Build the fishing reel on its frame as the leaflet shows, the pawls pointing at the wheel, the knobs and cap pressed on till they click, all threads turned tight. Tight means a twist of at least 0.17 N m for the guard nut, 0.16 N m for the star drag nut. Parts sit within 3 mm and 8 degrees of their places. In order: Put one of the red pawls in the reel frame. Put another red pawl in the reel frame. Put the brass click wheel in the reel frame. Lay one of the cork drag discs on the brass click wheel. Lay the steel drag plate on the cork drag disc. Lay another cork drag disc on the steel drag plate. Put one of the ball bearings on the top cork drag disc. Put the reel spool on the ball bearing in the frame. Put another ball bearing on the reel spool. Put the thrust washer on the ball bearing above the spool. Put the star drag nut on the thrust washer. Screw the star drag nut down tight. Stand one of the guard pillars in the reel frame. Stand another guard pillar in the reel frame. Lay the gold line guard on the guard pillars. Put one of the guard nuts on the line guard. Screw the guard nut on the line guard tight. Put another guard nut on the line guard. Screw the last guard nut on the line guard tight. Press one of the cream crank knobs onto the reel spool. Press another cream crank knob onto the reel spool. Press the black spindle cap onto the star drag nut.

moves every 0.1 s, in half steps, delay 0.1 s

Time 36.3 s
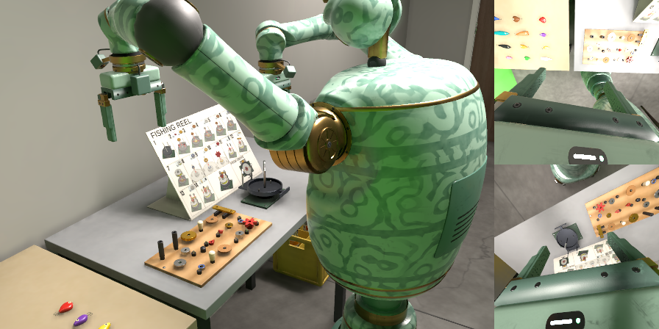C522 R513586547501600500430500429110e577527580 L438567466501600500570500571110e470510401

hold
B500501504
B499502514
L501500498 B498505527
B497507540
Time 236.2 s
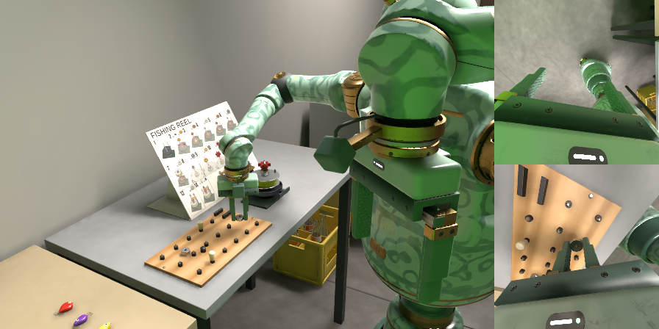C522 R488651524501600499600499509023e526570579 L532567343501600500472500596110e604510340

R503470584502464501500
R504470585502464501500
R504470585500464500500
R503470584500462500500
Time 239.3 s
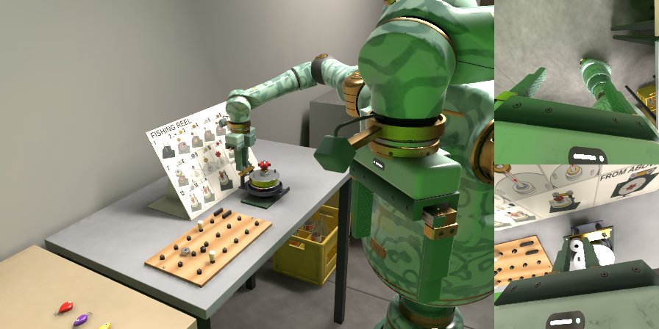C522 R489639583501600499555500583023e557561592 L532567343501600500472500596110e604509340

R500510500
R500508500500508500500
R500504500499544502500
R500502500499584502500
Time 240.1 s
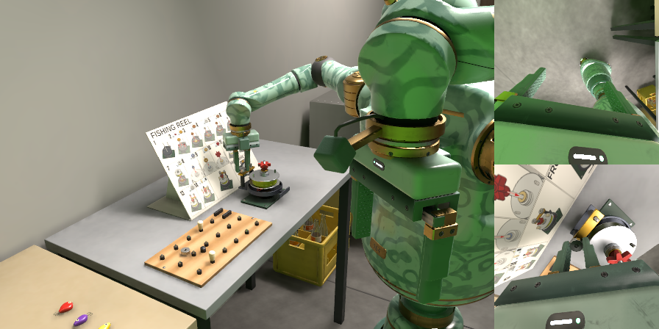C522 R489640583500600499599500517023e558562592 L532567343501600500472500596110e604509340

R503494499499612502500
R503492499500606500500
R503492499500568500500
hold
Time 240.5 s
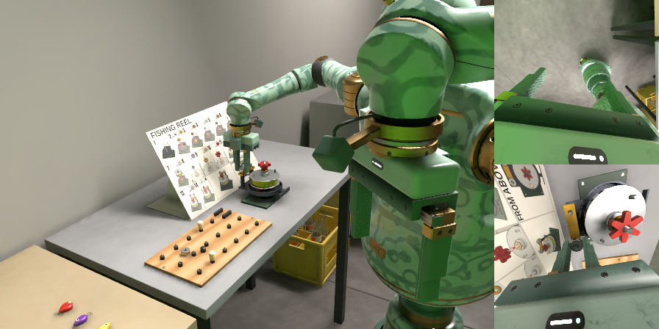C522 R489641583500600500583500444023e558562592 L532567343501600500472500596110e604509340

R503492499500504500500
hold
R503492499500504500500
R503492499500528500500
R503494499500552500500e503510502
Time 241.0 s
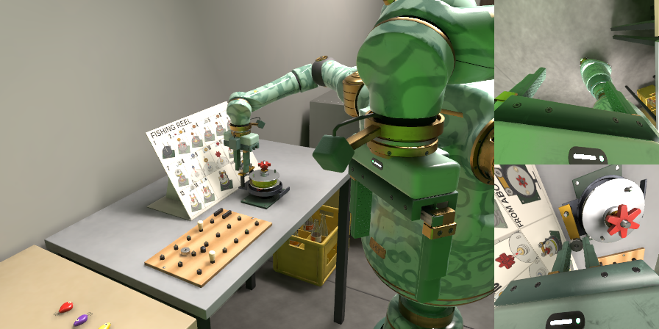C522 R489641583499600500579500439023e558562592 L532566343501600500472500596110e604509340

R503496499500564500500
R503496499499568502500
R503498499499570502500
R503500499500564500500
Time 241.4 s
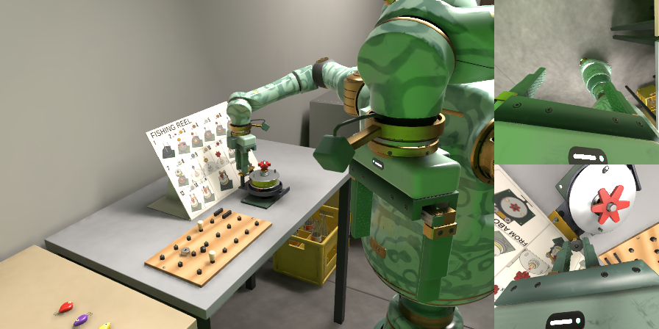C522 R489640583499600500547500412023e559563592 L532566343501600500472500596110e604509340

R503500499498540499500
hold
hold
R503500499501456498510
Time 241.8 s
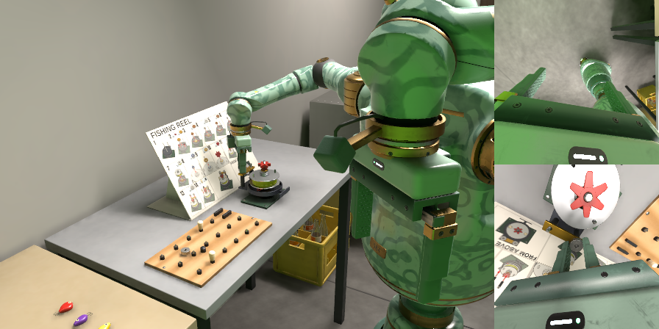C522 R489641583499600500518500402023e559563592 L532567343501600500472500596110e604509340

R503498499501410498506
R500498500501390498500e497500501
R499498502501388498500
R499498502500388500500
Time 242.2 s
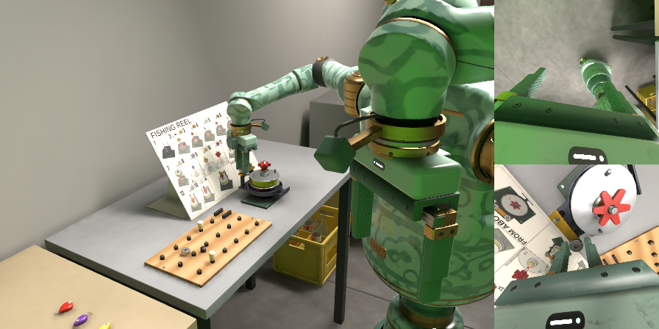C522 R489640583500600500564500423029e558563592 L532567343501600500472500596110e604509340

R500498500500390500500
R500498500500392500500
R500500500503396499500e496500500
R500500500502398501500
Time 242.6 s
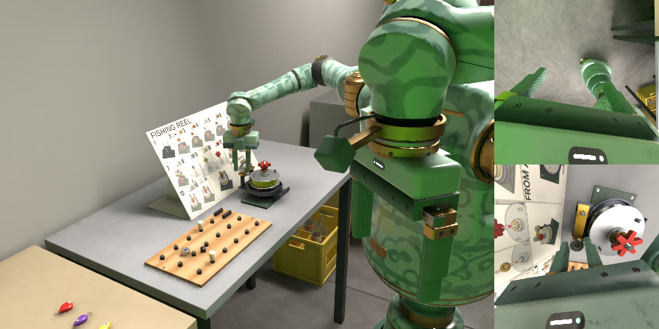C522 R489640583500600500600500493029e557561592 L532567343501600500472500596110e604509340

R500498500500398500500
R502498501500398500500
R500500500500398500500
R500500500500398500500e502502501
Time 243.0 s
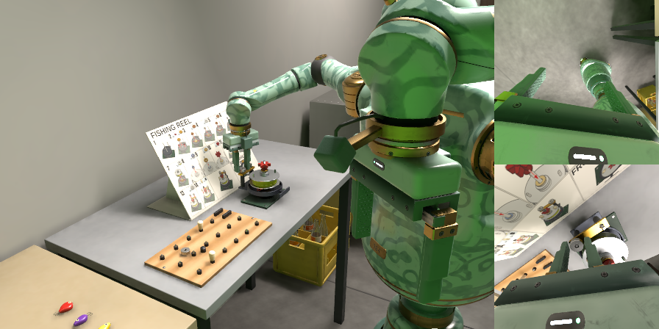C522 R489640583500600500578500562029e557561592 L532567343501600500472500596110e604510340

R500500500500398500500
R500498500502398501500
R501500498502398501500
R501498498500398500500
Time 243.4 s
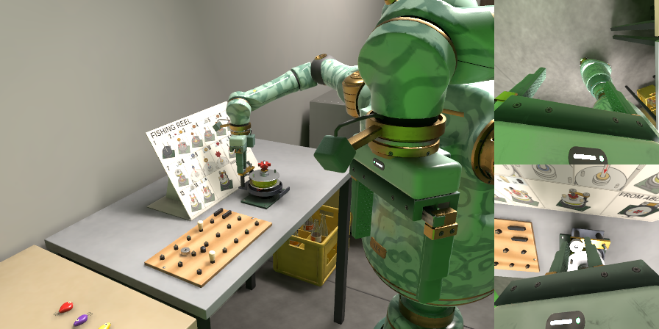C522 R489640583500600500515500599029e557560592 L532567343501600500472500596110e604509340

R500498500501398498500
R500498500501398498500e500500500
R500500500500398500500
R502500501500398500500
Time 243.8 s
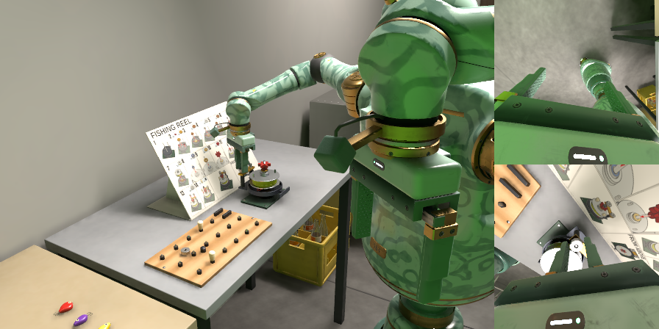C522 R489640583500600500444500583029e556559591 L532567343501600500472500596110e604509340

R502500501500398500500
R500498500500398500500
R500498500500406500500e502504501
R500500500500440500500
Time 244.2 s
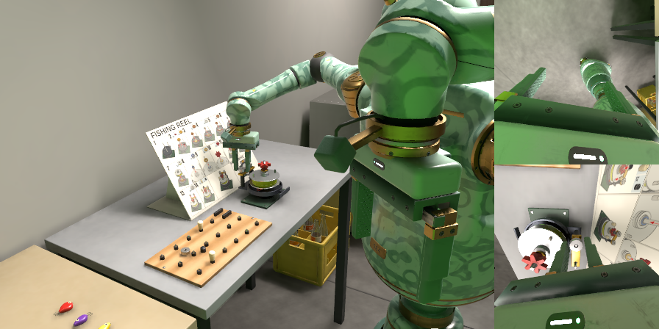C522 R489640583500600500403500522029e556558591 L532567343501600500472500596110e604510340

R500500500500484500482
R502500501500538500500
R500498500500582500500
R498498499500602500500
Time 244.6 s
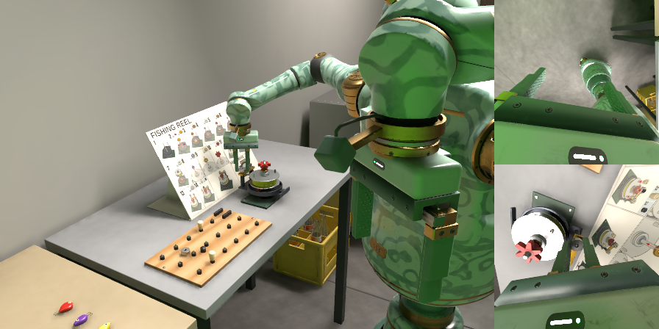C522 R489640583500600500400500508024e557559591 L532567343501600500472500596110e604509340

R498498499500604500500
R498500499499604502500
R498500499499606502500e506506501
R498500499500606500500
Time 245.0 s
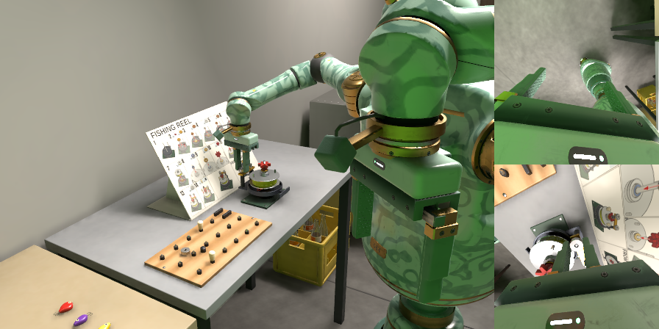C522 R489640583500600500432501573024e556559591 L532566343501600500472500596110e604509340

R497500501500604500500
R497500501499604502500
R497500501499604502500
R497500501500604500500e502508501
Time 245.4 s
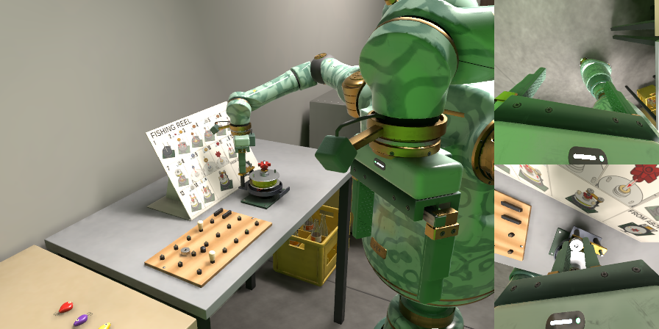C522 R489640583500600500502500600024e557560592 L533567343501600500472500596110e604509340

R497500501500606500500
R497500501499606502500
R497500501501604503500
R499500502502604501500
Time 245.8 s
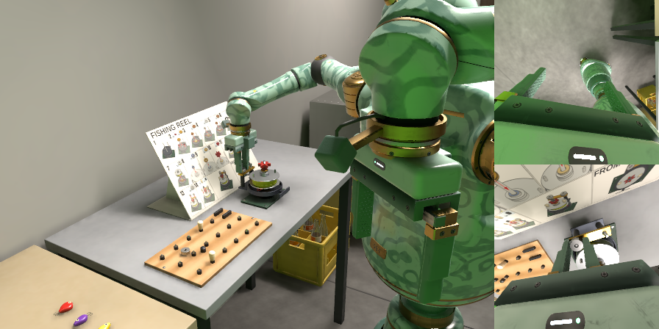C522 R489640583500600500571500571024e557561592 L532567343501600500472500596110e604510340

R499500502499604502500e502506501
R499500502499606502500
R499500502499606502500
R499500502500604500500
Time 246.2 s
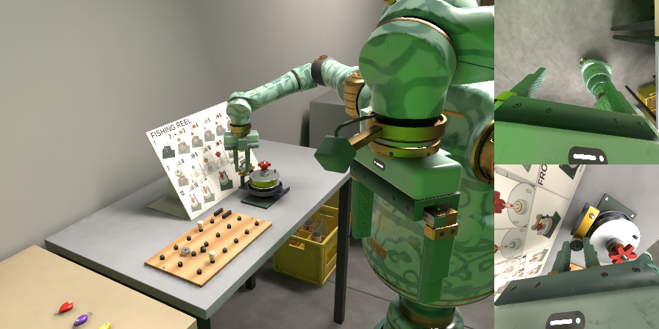C522 R489640583500600500600500502024e557562592 L532567343501600500472500596110e604509340

R499500502500604500500e503510502
R499500502500604500500
R499500502500606500500
R500500500500604500500
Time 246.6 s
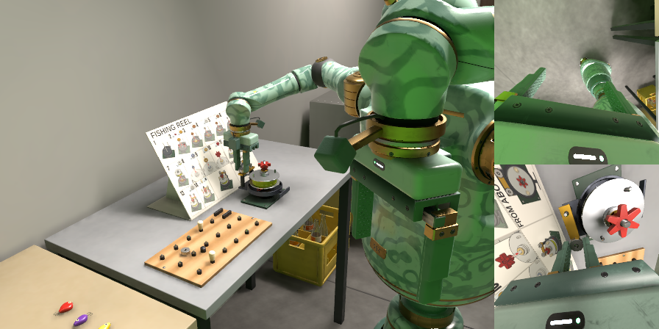C522 R489640583500600500574500432024e558563592 L532567343501600500472500596110e604510340

R500500500500596500500
R500500500500562500500
R500500500500524500500
hold
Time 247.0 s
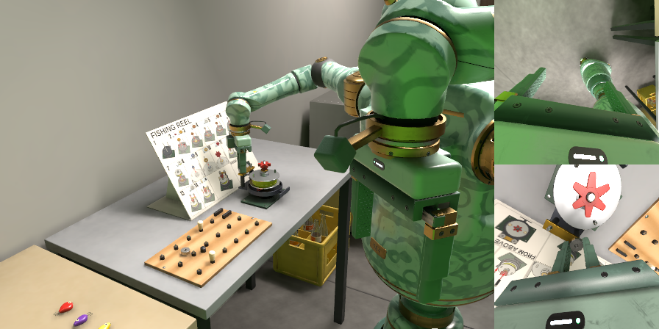C522 R489640583501600500519500402024e557563592 L532567343501600500472500596110e604510340

hold
R500500500500458500510
R500500500500416500506e502500501
R500500500500396500500
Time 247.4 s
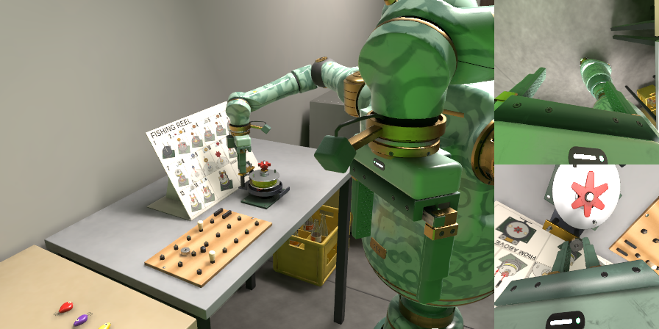C522 R489640583501600500527500404026e557563592 L532567343501600500472500596110e604510340

R500500500500396500500
R502500501500396500500
R500498500502396501500e502500501
R500498500502396501500
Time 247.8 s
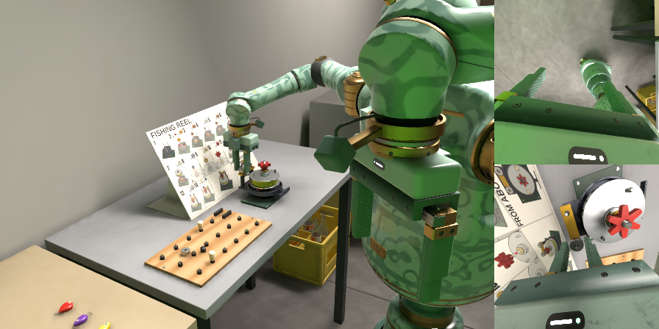C522 R489641583500600500586500449030e557562592 L532567343501600500472500596110e604509340

R500500500500396500500
R502500501500396500500
R500498500500396500500
R500498500500394500500e502502501
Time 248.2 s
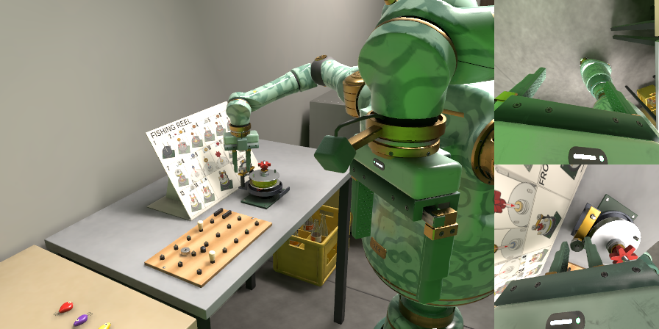C522 R489641583500600500598500522030e557561592 L532567343501600500472500596110e604509340

R502500501500394500500
R502500501502396501500
R500500500502396501500
R500498500500396500500
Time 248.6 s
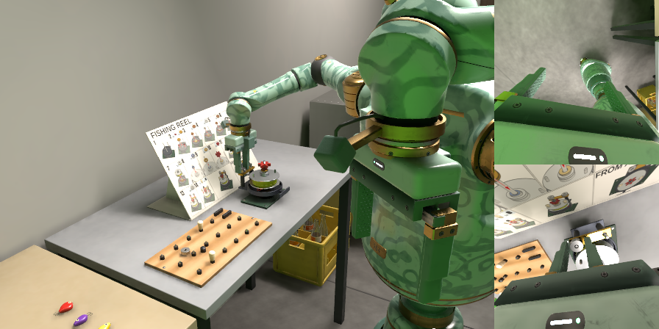C522 R489641583500600500555500584030e557561592 L532567343501600500472500596110e604509340

R500498500501396498500
R500500500501396498500e502504501
R500500500500396500500
R500498500500396500500
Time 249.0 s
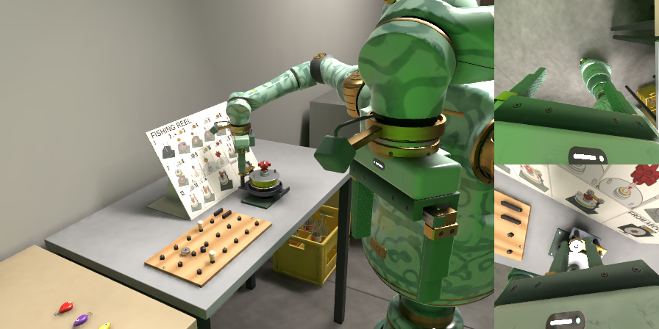C522 R489641583500600500482500598030e557560592 L532567343501600500472500596110e604509340

R502498501500396500500
R501500498500396500500
R500500500500396500500
R500500500500394500500
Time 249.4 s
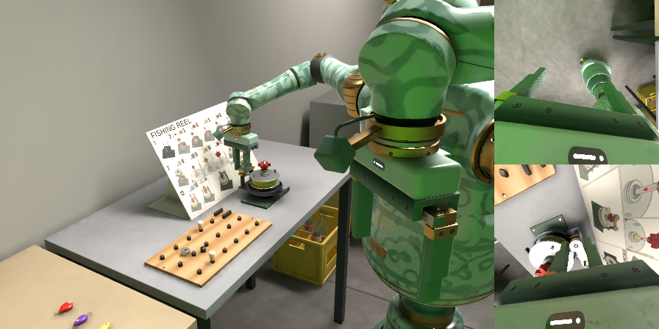C522 R489641583500600500419500559030e556559591 L532567343501600500472500596110e604509340

R502500501500402500500
R500498500500438500500e502506501
R500498500500484500481
R500498500500538500500
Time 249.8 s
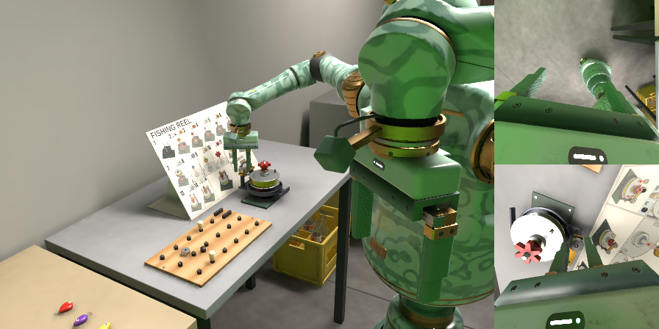C522 R489641583500600500400500498030e556559591 L532567343501600500472500596110e604509340

R500500500500580500500
R500500500500602500500
R498500499500606500500
R498500499500604500500
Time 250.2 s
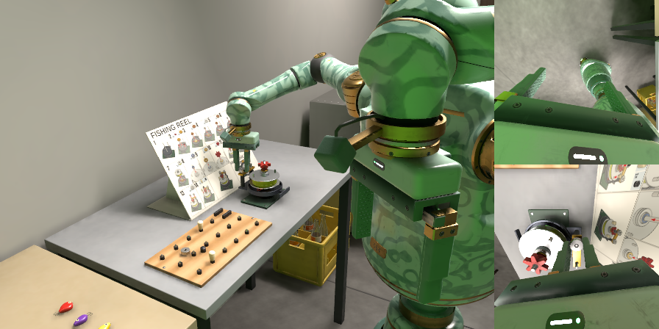C522 R489641583500600500410500544023e557559591 L532567343501600500472500596110e604509340

R498500499500604500500
R498500499500604500500e506506501
R497500501499604502500
R497500501499604502500
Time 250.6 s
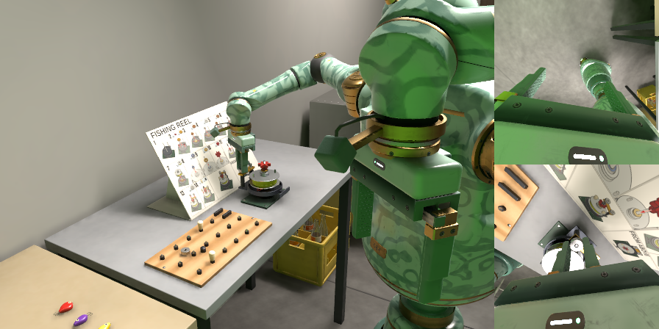C522 R489641583500600500465500594023e557560592 L532567343501600500472500596110e604509340

R497500501499606502500
R497500501500606500500
R497500501500604500500e502508501
R497502501499604502500
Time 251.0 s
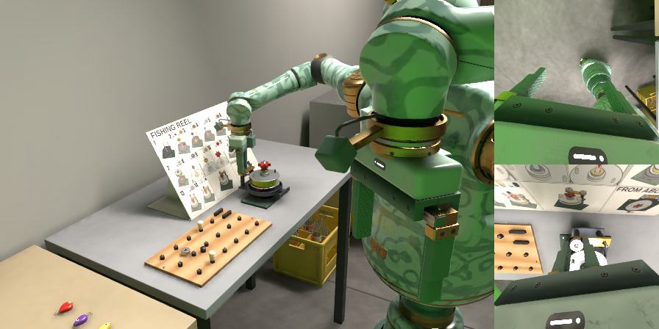C522 R489641583500600500540500592023e557560592 L533567343501600500472500596110e604509340

R497502501499604502500
R499502502499606502500
R499502502499604502500
R499502502500604500500e503510502
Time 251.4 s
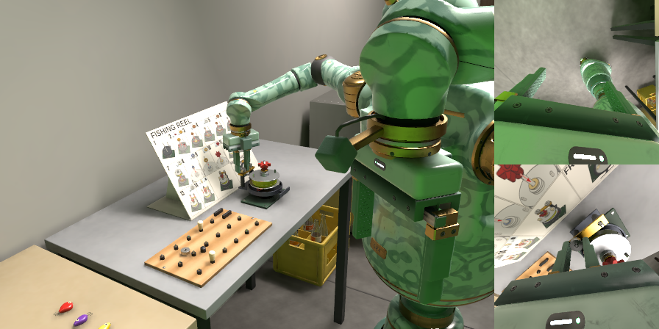C522 R489641583500600500592500539023e557561592 L533567343501600500472500596110e604510340

R499502502500604500500
R499502502499606502500
R499502502499604502500
R499502502500604500500
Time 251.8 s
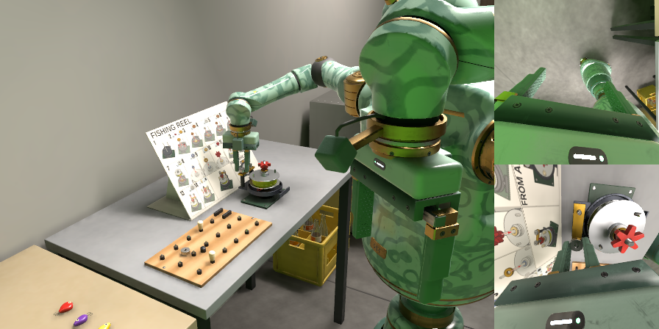C522 R489641583500600500593500464023e557562592 L532567343501600500472500596110e604509340

R499502502500604500500
R500502500500606500500e503508502
R500502500500598500500
R500502500500562500500
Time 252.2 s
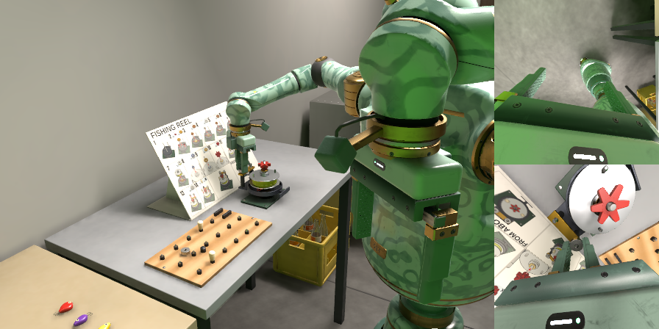C522 R489641583500600500543500410023e557563592 L532567343501600500472500596110e604509340

R500502500500524500500
hold
hold
R500502500500456500510
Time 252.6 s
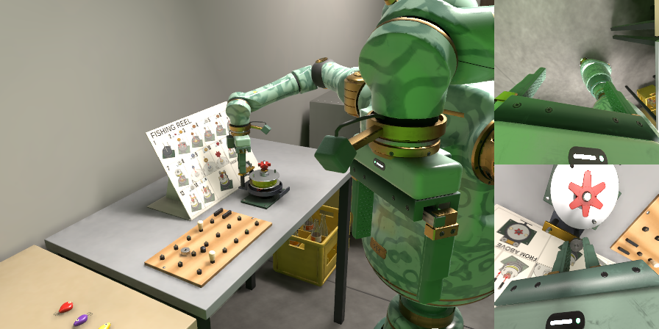C522 R489641583500600500516500401023e557563592 L532567343501600500472500596110e604509340

R500502500500414500506
R500502500500396500500
R502500501500396500500e502500501
R502498501500394500500
